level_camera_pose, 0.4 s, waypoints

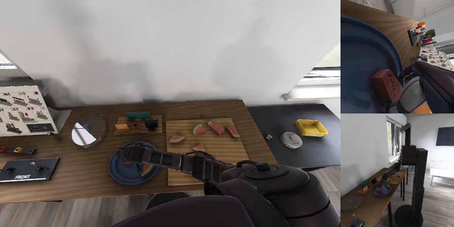R -235 664 225, -6 88 46, -99 0 -13, 36, tips 13 6 105, 13 72 105, 5 37 55, -8 35 49, -18 35 44. Base. Head -18 53. Camera 699, 0 80 60, 100 0 0
R441666306494588546401500487036t500500500i500500500m500500500r500500500l500500500 B500500500 E500500

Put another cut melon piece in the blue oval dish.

R443658306496588547400500491038t500497500i500503500m500500506r500499506l500499504
